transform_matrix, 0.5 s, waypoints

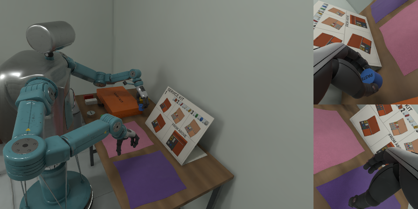R 421 -310 117, 0 0 -100, 82 57 0, 70, tips 15 4 124, 21 89 125, 4 90 125. L 582 113 107, 0 0 -100, -49 87 0, 32, tips 15 -22 124, 21 -69 125, 3 -70 125. Base. Camera 305 -983 730, 30 83 -47, 95 -27 12
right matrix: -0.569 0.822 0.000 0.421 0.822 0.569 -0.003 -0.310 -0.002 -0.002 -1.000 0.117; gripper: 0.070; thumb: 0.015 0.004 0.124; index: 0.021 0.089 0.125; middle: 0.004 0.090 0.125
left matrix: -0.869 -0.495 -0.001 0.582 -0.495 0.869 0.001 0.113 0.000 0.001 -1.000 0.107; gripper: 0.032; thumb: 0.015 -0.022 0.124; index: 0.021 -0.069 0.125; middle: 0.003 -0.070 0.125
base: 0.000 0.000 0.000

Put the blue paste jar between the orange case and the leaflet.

right matrix: -0.569 0.822 0.000 0.421 0.822 0.569 -0.002 -0.310 -0.002 -0.002 -1.000 0.117; middle: 0.004 0.089 0.125
left matrix: -0.869 -0.494 -0.003 0.579 -0.494 0.869 -0.002 0.106 0.004 -0.001 -1.000 0.037; gripper: 0.017; thumb: 0.018 -0.053 0.114; index: 0.020 -0.048 0.119; middle: 0.004 -0.058 0.121
